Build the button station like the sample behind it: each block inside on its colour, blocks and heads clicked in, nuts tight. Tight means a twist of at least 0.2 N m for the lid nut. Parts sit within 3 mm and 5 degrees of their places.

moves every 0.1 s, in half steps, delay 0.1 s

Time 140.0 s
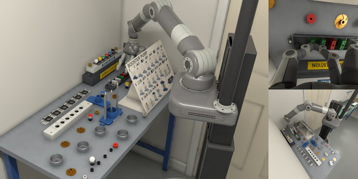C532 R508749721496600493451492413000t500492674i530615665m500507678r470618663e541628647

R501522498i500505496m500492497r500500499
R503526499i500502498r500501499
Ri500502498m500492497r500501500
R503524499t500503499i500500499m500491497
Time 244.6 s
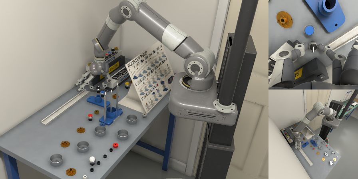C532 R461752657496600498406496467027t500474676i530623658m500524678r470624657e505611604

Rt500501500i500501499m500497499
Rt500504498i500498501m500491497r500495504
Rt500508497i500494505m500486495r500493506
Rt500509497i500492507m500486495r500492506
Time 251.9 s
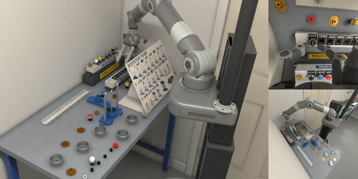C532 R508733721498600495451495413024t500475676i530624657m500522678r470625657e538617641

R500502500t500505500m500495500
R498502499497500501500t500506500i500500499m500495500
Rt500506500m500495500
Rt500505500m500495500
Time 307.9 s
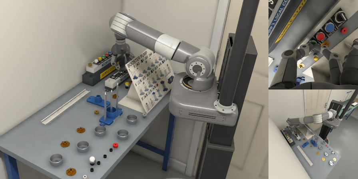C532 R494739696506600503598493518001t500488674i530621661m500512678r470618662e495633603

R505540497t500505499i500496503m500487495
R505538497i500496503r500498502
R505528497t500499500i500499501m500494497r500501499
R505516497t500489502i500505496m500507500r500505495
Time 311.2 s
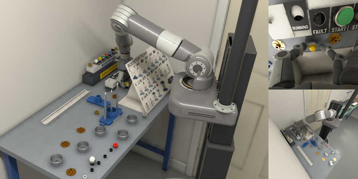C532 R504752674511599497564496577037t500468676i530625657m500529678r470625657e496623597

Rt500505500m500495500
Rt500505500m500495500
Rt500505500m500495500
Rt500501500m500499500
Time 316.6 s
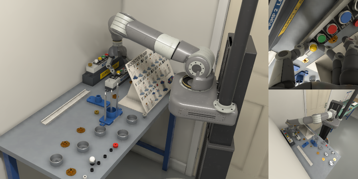C532 R489742689506599491598495518030t500472675i530596676m500526678r470596676e496634605

R500484500i500508496m500501500r500508496
R500480500t500500501i500517491m500502500r500516491
R500478500t500500501i500517490r500517490
R500476500t500499501i500516489r500516489
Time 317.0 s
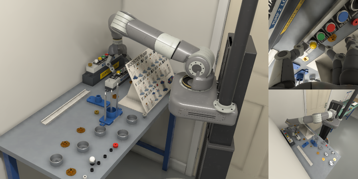C532 R489738688506599491598495518033t500470675i530607670m500527678r470606670e496632604

R500478500i500513490r500513491
R500486500i500510492r500510493
Ri500506495r500507495
R500500500i500503497
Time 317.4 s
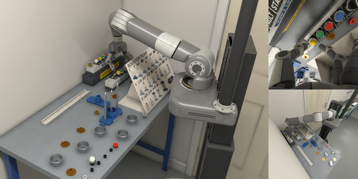C532 R489734688506599491598495518035t500470676i530622659m500528678r470623659e497629603

hold
Rt500504500m500496500r500501499
R500498500502502501500t500505500i500501499m500495500
R501498498504500499500m500495500
R501498498504500499500t500505500m500495500
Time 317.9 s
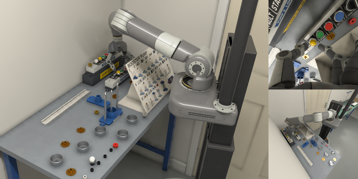C532 R489734689506599492598495518028t500473676i530624657m500524678r470623659e496629603

R500500500504500499500t500505500m500495500
R502502501504500499500t500505500m500495500
R503502499504500499500t500505500m500495500e492506485
R501500498504500499500t500505500m500495500
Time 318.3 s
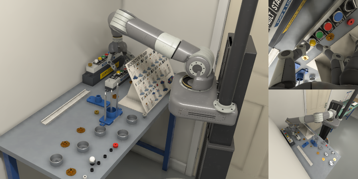C532 R490734688507600495598494518017t500478676i530624657m500519678r470623659e495629601

R501500498504500499500t500505500m500495500
R500502500506500500500t500505500m500495500
R500502500506500500500t500505500m500495500
R501500498505500497500t500505500m500495500
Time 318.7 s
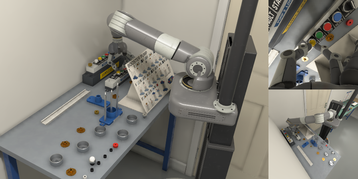C532 R490735688507600499598493518006t500484676i530624657m500513678r470623659e494630598

R501500498504500499500t500505500m500495500
Rt500505500m500496500
R502502501t500503499i500500501m500494498
R500506500t500514493i500497503m500477488r500499501
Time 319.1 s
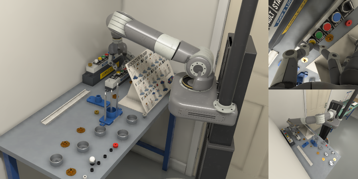C532 R490735688507600502598493517000t500488676i530624657m500509679r470623659e493629595

R501512498t500510495i500493506m500483492r500490508
R501516498t500504498i500493506m500493497r500490508
R501524496i500492506m500492497
R501532496i500492506r500499501
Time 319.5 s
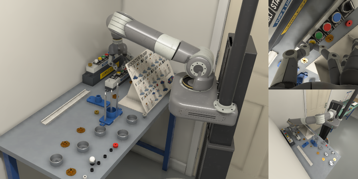C532 R490736688507600502598493517000t500489675i530619662m500508677r470614666e493630596

R501538496i500495503r500502498
R499546496i500500501r500504497
R500552494i500503498r500505496
R502552494i500504497
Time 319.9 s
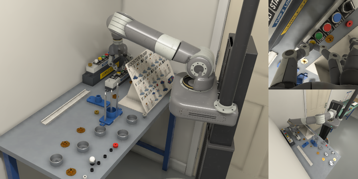C532 R490736688507600503598493517000t500489674i530614665m500508677r470614666e493630596

R502552494
R502550494
hold
R503540497t500506499i500501499m500493500r500501499
R501530496t500501500i500502498m500500501r500502498
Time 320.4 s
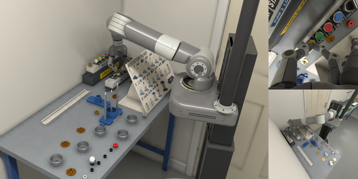C532 R490738688506600503598493518000t500487675i530617663m500507676r470620661e493631596

R501518496t500489500i500505496m500513502r500504497
R501502496t500482500i500507494m500522502
R501484496499500497500t500481501m500524503r500505496
R494468492t500483501m500514501r500503497
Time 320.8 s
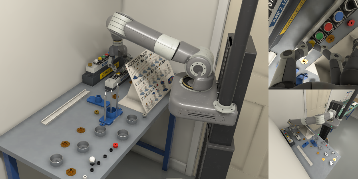C532 R490738688507600502598493517011t500481675i530621660m500516677r470622660e493631596

R487464481500496500500t500493500m500505500
R471472459500492500500t500498500r500502498
R455480436500488500500t500501500
R439482414500484500500e486482422
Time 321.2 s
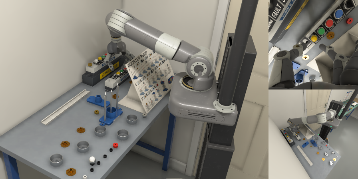C532 R487731683507600502598493520039t500467676i530624657m500530678r470622660e493626590

R430482401500482500500
R430482396498482499500
R432482395498482499500
R435482394498480499500
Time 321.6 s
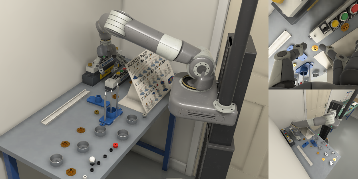C532 R472727662507600503594493533038t500468676i530624657m500529678r470623659e491621572

R436480390497480501500
R441482387497480501500e513482418
R447480387499480502500
R453480383500480500500
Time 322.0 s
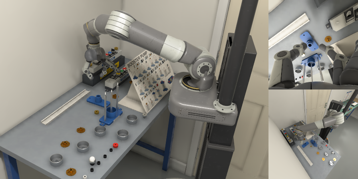C532 R458723638505600503588494547038t500468676i530624657m500529678r470623659e493616553

R460480381498478499500
R466480379497478501500
R475480379497480501500
R482478377498478499500e543480428
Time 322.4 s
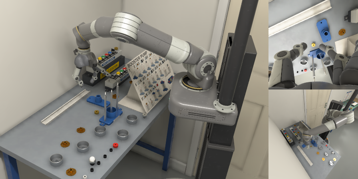C532 R449718612504600504580494560038t500468676i530624657m500529678r470623659e500610536

R490480376498478499500
R499480374498480499500
R508480375498482499500
R514486374498488499500
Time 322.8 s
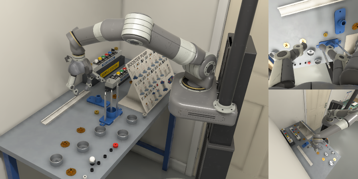C532 R447714585503600504569495572038t500468676i530624657m500529678r470623659e511605520

R520498376498494499500
R526522382e552508434
R530546390
R531560392
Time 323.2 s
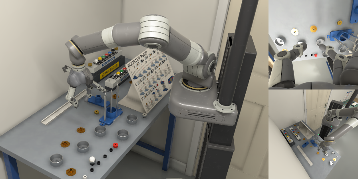C532 R451713557503600504564495576038t500468676i530624657m500529678r470623659e524603506

R533562393
R539560395
R541558395
R539556401
